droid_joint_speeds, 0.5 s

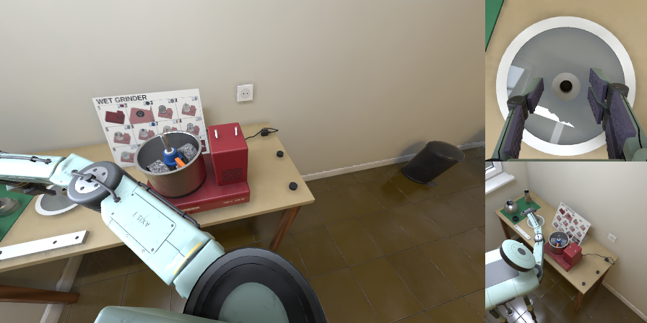R joints -58 93 -98 35 79 -74 -125, 485 748 819, 31 26 -91, 65 -76 0, 58. Torso joints 616. Base. Head 8 47. Camera 235 11 1346, 68 9 -73, 14 -99 0

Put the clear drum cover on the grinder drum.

[0.00, 0.00, 0.00, 0.00, 0.00, 0.00, 0.00, 0.81, 0.000, 0.000, 0.000, 0.000, 0.00, 0.00]
